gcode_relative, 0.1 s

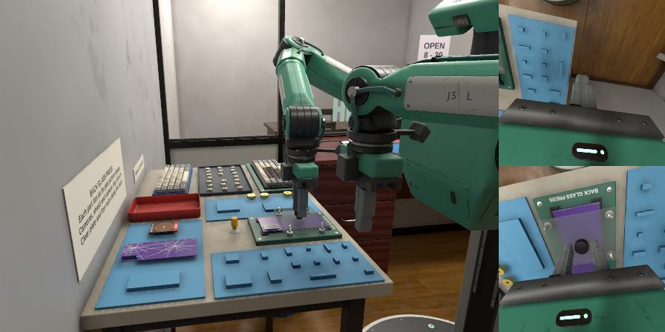R 477 -5 53, 0 0 -100, -2 100 0, 30. L 447 258 137, 1 0 -100, -2 100 0, 0. Base. Camera 692 735 377, -12 -95 -27, -99 13 -1

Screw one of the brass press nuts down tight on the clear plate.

T1 G91 G1 X0.1 Y-0.8 Z3.9
T2 G91 G1 X0.0 Y0.0 Z0.0 A0.0 B0.0 C0.0 S0.4
